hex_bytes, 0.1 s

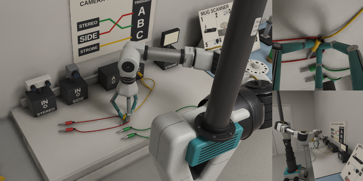R 22 985 994, 0 100 0, 95 0 -31, 6, tips 0 -14 198, 5 5 196, -2 6 197. Camera 995, 4 64 77, 100 -7 0

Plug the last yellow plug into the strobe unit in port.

7FF7FA80A815716800D8A8007CD8268408268337C081A833
